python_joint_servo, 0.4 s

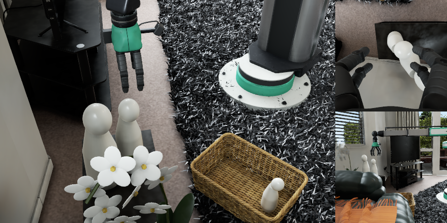R joints -8 230 258 0 -90 -47, 1009 129 654, 0 0 -100, 57 82 0, 80, tips 18 -48 147, 18 48 147, -18 48 147, -18 -47 146. Torso joints 570. Camera 1496 734 1186, -55 -53 -65, -69 73 -2
arm.servo_j([-0.135, 0.230, 0.258, -0.003, -1.570, -0.828])
arm.gripper.move(0.080)
arm.move_thumb(0.018, -0.048, 0.147)
arm.move_index(0.018, 0.048, 0.147)
arm.move_middle(-0.018, 0.048, 0.147)
arm.move_ring(-0.018, -0.047, 0.146)
torso.move(0.570)

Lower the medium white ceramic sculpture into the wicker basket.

arm.servo_j([-0.151, 0.246, 0.274, -0.003, -1.569, -0.974])
arm.move_thumb(0.018, -0.048, 0.146)
arm.move_index(0.018, 0.048, 0.146)
arm.move_middle(-0.018, 0.048, 0.146)
arm.move_ring(-0.018, -0.048, 0.146)
